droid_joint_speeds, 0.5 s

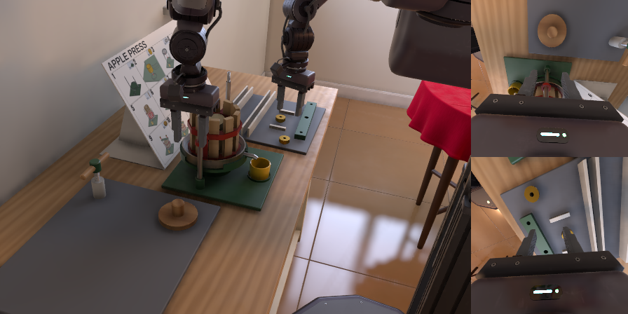R joints 82 60 -122 103 -52 -12 52, 391 -306 84, 0 1 -100, 98 -21 0, 50. L joints 96 23 -121 91 -61 5 73, 490 111 176, 0 0 -100, 99 11 0, 46. Torso joints 824. Base. Camera 99 827 663, 31 -78 -55, -92 -40 5

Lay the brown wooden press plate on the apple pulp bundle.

[-0.01, -0.01, 0.00, -0.01, 0.01, 0.00, 0.00, 0.54, -0.29, 0.20, -0.15, -0.17, 0.28, -0.16, -0.34, 0.58, 0.003, 0.000, 0.000, 0.000]
